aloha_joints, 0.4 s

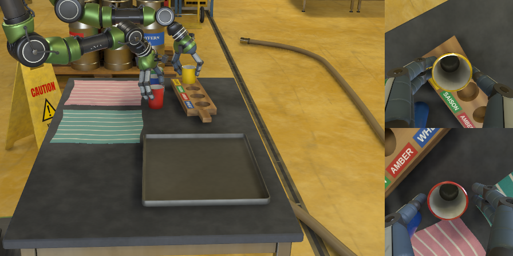R joints -25 7 89 10 -55 142, 557 -14 58, 21 -15 -97, -58 -82 0, 78, tips 0 -48 145, 12 47 147, -12 47 147. L joints -4 24 67 13 -50 139, 704 183 66, 15 20 -97, 81 -58 1, 48, tips 0 38 145, 12 -27 146, -12 -28 146. Torso joints 720. Base. Camera 358 -1865 729, 16 90 -40, 99 -17 2
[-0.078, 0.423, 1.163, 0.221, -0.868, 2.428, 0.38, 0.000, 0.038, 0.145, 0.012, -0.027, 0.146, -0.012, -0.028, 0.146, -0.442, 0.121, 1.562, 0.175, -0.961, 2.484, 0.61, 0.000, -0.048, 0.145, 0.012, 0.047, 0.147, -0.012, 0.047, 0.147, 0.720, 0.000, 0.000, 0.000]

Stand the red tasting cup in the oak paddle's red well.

[-0.078, 0.423, 1.163, 0.222, -0.867, 2.428, 0.43, 0.000, 0.041, 0.145, 0.012, -0.030, 0.146, -0.012, -0.031, 0.146, -0.442, 0.121, 1.562, 0.174, -0.962, 2.484, 0.34, 0.000, -0.029, 0.146, 0.012, 0.028, 0.147, -0.012, 0.028, 0.147, 0.720, 0.000, 0.000, 0.000]
